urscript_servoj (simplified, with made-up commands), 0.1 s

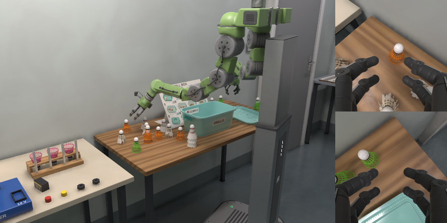R joints 52 -3 58 39 24 -82 114, 428 -644 136, 26 -33 -91, -80 -61 0, 41, tips 18 -29 146, 18 29 147, -18 29 147, -18 -29 147. L joints -3 12 29 52 143 70 -80, 707 226 132, 57 23 -79, 37 -93 0, 41, tips 18 29 147, 18 -29 147, -18 -29 147, -18 29 147. Torso joints 826. Base. Camera -568 1626 791, 55 -77 -32, -81 -58 -1
right: servoj([0.9117, -0.0440, 1.0119, 0.6776, 0.4118, -1.4329, 1.9914])
right: rq_move(171)
right: set_thumb([0.018, -0.029, 0.146])
right: set_index([0.018, 0.029, 0.147])
right: set_middle([-0.018, 0.029, 0.147])
right: set_ring([-0.018, -0.029, 0.147])
left: servoj([-0.0571, 0.2164, 0.5096, 0.9142, 2.4992, 1.2245, -1.3976])
left: rq_move(171)
left: set_thumb([0.018, 0.029, 0.147])
left: set_index([0.018, -0.029, 0.147])
left: set_middle([-0.018, -0.029, 0.147])
left: set_ring([-0.018, 0.029, 0.147])
set_torso([0.826])
set_base([0.000, 0.000, 0.0000])

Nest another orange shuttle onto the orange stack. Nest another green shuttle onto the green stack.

right: servoj([0.8569, 0.0513, 0.9408, 0.6362, 0.4019, -1.3684, 1.9377])
right: rq_move(170)
right: set_index([0.018, 0.029, 0.146])
right: set_middle([-0.018, 0.028, 0.147])
right: set_ring([-0.018, -0.029, 0.146])
left: servoj([-0.0393, 0.2764, 0.4763, 0.8579, 2.5911, 1.1188, -1.4783])
left: set_middle([-0.018, -0.028, 0.147])
left: set_ring([-0.018, 0.028, 0.147])
set_torso([0.824])
